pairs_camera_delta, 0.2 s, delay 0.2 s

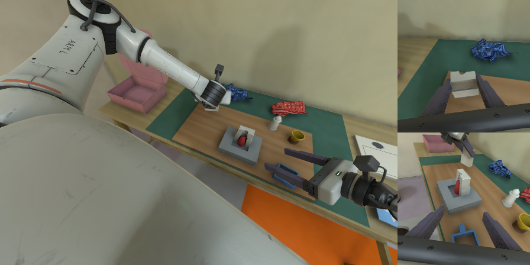R 280 93 463, -44 -18 88, 84 -42 33, 97. L 67 -162 635, 10 -20 98, 99 11 -8, 60. Base. Camera 512, 0 -62 -79

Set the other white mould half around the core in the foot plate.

R: position x=+0 y=+0 z=+0 | L: position x=+10 y=+42 z=-82 rotation rx=-4.2 ry=+2.0 rz=+3.9 grip=-6 | base forward=+0 left=+0 turn_left=+0.0
